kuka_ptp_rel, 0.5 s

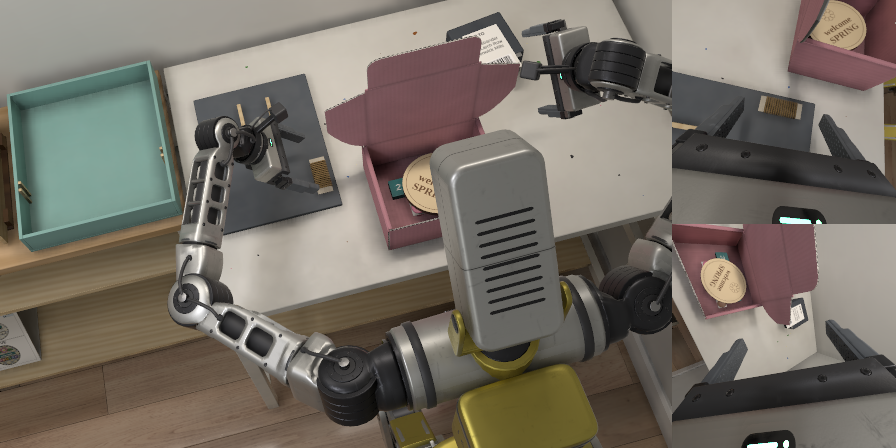R joints 122 52 -67 112 -82 102 -29, 404 -193 368, 61 14 -78, 79 0 62, 110. L joints 70 43 -59 73 -72 85 -65, 531 178 80, -2 -66 -75, -100 3 0, 105. Torso joints 278. Base. Camera -271 256 1446, 43 -7 -90, -28 -96 -6

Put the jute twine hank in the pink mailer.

L: PTP_REL {A1 -1.31, A2 -0.29, A3 -0.29, A4 0.38, A5 -0.59, A6 -1.47, A7 -0.40}
